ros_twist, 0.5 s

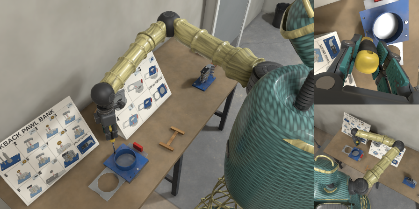R 661 -134 1088, 0 0 -100, -51 86 0, 31. Base. Camera 377 542 2028, 8 -67 -74, -99 -12 0

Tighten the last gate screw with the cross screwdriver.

twist: {linear: {x: -0.003, y: -0.002, z: 0.000}, angular: {x: 0.00, y: 0.00, z: -1.95}}
gripper: {position: 0.010}
cmd_vel: {linear: {x: 0.000, y: 0.000}, angular: {z: 0.000}}
